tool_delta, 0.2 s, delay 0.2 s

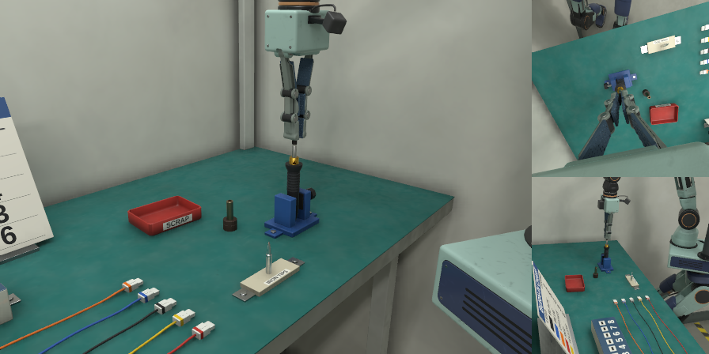R 50 180 748, 0 100 1, -63 1 -77, 7. Camera 361, 0 34 94, 100 -1 0

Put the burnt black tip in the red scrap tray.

R495504464500498500493
